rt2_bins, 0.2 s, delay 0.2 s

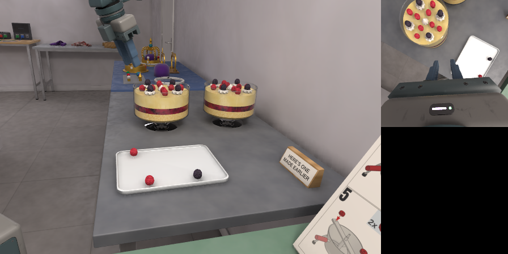R 534 -119 256, 40 -10 -91, -25 -97 0, 29. Base. Camera -53 -604 360, 83 42 -37, 46 -89 4

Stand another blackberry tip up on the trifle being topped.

1 128 128 128 128 128 128 188 128 128 128
